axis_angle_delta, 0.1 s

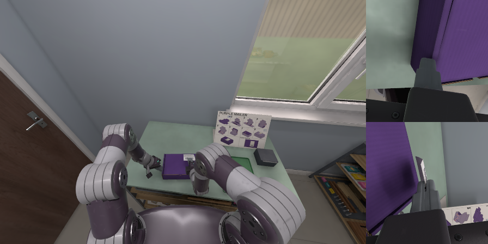R 427 -50 172, 87 16 -46, 47 -2 89, 0. L 414 146 89, 8 -43 -90, 0 -90 43, 0. Base. Camera 24 -1 893, 73 -1 -69, -1 -100 0

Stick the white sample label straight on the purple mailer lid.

right position: -0.3 4.3 -0.3; rotation: -0.01 0.97 0.24 2.1; gripper: 0.0
left position: 0.0 0.0 -0.4; rotation: 0.91 -0.37 -0.20 0.4
base: 0.0 0.0 0.0
